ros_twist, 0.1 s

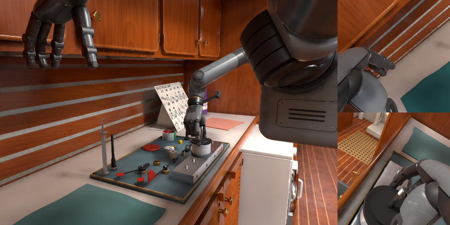R 391 -201 106, -20 -1 -98, -5 100 0, 52, tips 17 -1 123, 27 89 125, 6 45 63, -14 43 56. L 428 335 397, 0 0 -100, -100 0 0, 96, tips 17 13 122, 29 -106 123, 6 -107 125, -18 -107 121. Base. Camera 48 630 390, 49 -85 -20, -87 -50 -1

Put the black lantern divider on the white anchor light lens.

right_twist: {linear: {x: 0.000, y: 0.000, z: 0.000}, angular: {x: 0.00, y: 0.00, z: 0.00}}
right_gripper: {position: 0.055}
right_thumb: {thumb_x: 0.000, thumb_y: 0.000, thumb_z: 0.000}
right_index: {index_x: 0.000, index_y: 0.000, index_z: 0.000}
right_middle: {middle_x: 0.000, middle_y: 0.000, middle_z: 0.000}
right_ring: {ring_x: 0.000, ring_y: 0.000, ring_z: 0.000}
left_twist: {linear: {x: 0.000, y: 0.000, z: 0.000}, angular: {x: 0.00, y: 0.00, z: 0.00}}
left_gripper: {position: 0.096}
left_thumb: {thumb_x: 0.000, thumb_y: 0.000, thumb_z: 0.000}
left_index: {index_x: 0.000, index_y: 0.000, index_z: 0.000}
left_middle: {middle_x: 0.000, middle_y: 0.000, middle_z: 0.000}
left_ring: {ring_x: 0.000, ring_y: 0.000, ring_z: 0.000}
cmd_vel: {linear: {x: 0.000, y: 0.000}, angular: {z: 0.00}}
